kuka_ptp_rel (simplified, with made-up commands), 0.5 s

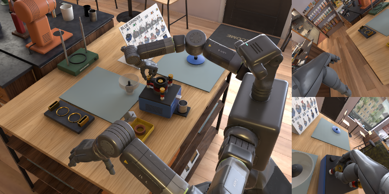R joints 106 11 -116 52 98 -113 150, 562 -210 186, 0 0 -100, -46 -89 0, 16, tips 15 30 125, 24 61 125, 6 63 125, -10 43 56, -22 42 51. L joints 11 109 18 94 106 -78 10, 399 488 408, 0 0 -100, -100 0 0, 96, tips 15 12 123, 21 -106 124, 4 -106 125, -13 -107 122, -28 -104 102. Torso joints 296. Base. Camera 27 858 1142, 34 -65 -68, -90 -44 -2

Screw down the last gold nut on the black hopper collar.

R: PTP_REL {A1 -0.22, A2 -4.02, A3 -7.19, A4 -8.96, A5 9.90, A6 -0.70, A7 3.97}
R: GRIP(1.5)
R: SET_thumb({thumb_x -0.6, thumb_y -7.0, thumb_z 3.0})
R: SET_index({index_x 0.9, index_y 2.8, index_z 0.9})
R: SET_middle({middle_x -0.5, middle_y 2.2, middle_z 1.1})
L: PTP_REL {A1 0.31, A2 -0.36, A3 -0.54, A4 0.34, A5 -0.31, A6 0.17, A7 0.07}
SET_torso({t1 2.8})
